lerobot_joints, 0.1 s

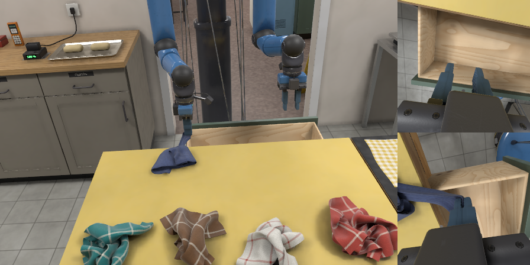R joints -15 2 96 -1 -96 105, 445 -119 826, 4 0 -100, -100 0 -4, 3. L joints 10 -7 117 1 -102 -10, 412 269 890, 13 0 -99, -1 -100 0, 34. Torso joints 741. Base. Camera 1581 -21 1547, -84 -4 -54, 0 100 -7
{"right_j1.pos": -15.4, "right_j2.pos": 1.6, "right_j3.pos": 96.3, "right_j4.pos": -0.6, "right_j5.pos": -95.7, "right_j6.pos": 105.3, "right_grip.pos": 4, "left_j1.pos": 10.0, "left_j2.pos": -7.1, "left_j3.pos": 116.7, "left_j4.pos": 1.2, "left_j5.pos": -101.8, "left_j6.pos": -10.1, "left_grip.pos": 36, "t1.pos": 741.0, "forward.pos": 0.0, "left.pos": 0.0, "turn_left.pos": 0.0}

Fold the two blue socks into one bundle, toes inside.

{"right_j1.pos": -15.9, "right_j2.pos": 0.5, "right_j3.pos": 97.4, "right_j4.pos": 0.1, "right_j5.pos": -97.5, "right_j6.pos": 106.0, "right_grip.pos": 0, "left_j1.pos": 10.3, "left_j2.pos": -7.5, "left_j3.pos": 117.3, "left_j4.pos": 1.3, "left_j5.pos": -101.8, "left_j6.pos": -10.3, "left_grip.pos": 36, "t1.pos": 741.0, "forward.pos": -0.1, "left.pos": 0.0, "turn_left.pos": 0.0}
